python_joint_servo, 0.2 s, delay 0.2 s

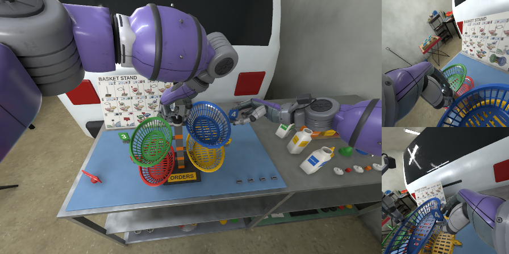R joints 96 76 -96 105 148 -19 -2, 498 -201 1068, 1 87 -50, 100 -1 1, 24, tips 15 27 125, 24 66 125, 6 66 125, -10 40 66. L joints 125 -1 -109 76 93 -108 148, 495 -4 1090, 0 0 -100, -23 -97 0, 24, tips 15 -26 124, 24 -64 126, 6 -66 125, -10 -41 63. Torso joints 491. Base. Head -6 44. Camera 135 -9 1388, 72 -8 -69, -11 -99 0
right.servo_j([1.673, 1.333, -1.682, 1.835, 2.587, -0.324, -0.032])
right.gripper.move(0.024)
right.move_thumb(0.015, 0.027, 0.125)
right.move_index(0.024, 0.066, 0.125)
right.move_middle(0.006, 0.066, 0.125)
right.move_ring(-0.010, 0.040, 0.066)
left.servo_j([2.176, -0.022, -1.903, 1.321, 1.615, -1.882, 2.575])
left.gripper.move(0.024)
left.move_thumb(0.015, -0.026, 0.124)
left.move_index(0.024, -0.064, 0.126)
left.move_middle(0.006, -0.066, 0.125)
left.move_ring(-0.010, -0.041, 0.063)
torso.move(0.491)
base.move(0.000, 0.000, 0.000)
head.move(-0.108, 0.760)

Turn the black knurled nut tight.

right.servo_j([1.676, 1.334, -1.684, 1.838, 2.582, -0.323, -0.027])
right.gripper.move(0.023)
right.move_middle(0.006, 0.065, 0.125)
left.servo_j([2.258, 0.218, -1.916, 1.777, 1.294, -1.524, 2.037])
left.gripper.move(0.009)
left.move_thumb(0.017, -0.047, 0.118)
left.move_index(0.022, -0.052, 0.122)
left.move_middle(0.006, -0.056, 0.121)
left.move_ring(-0.010, -0.041, 0.059)
head.move(-0.110, 0.760)
